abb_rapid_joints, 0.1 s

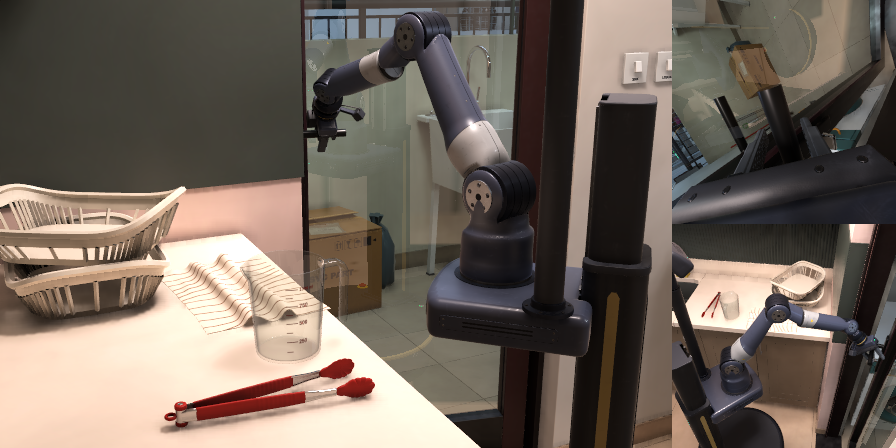R joints 31 41 65 -33 35 -43, 614 -397 170, 39 -60 -70, -39 58 -72, 48. Torso joints 521. Camera -166 1475 520, 35 -89 -28, -93 -36 -1
MoveAbsJ [30.6,41.5,65.4,-33.0,35.1,-42.9], vmax, fine, tool0;
g_MoveTo 48.1;
Set_torso [521.1];

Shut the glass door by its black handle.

MoveAbsJ [30.5,41.6,65.2,-33.1,35.2,-42.9], vmax, fine, tool0;
g_MoveTo 46.6;
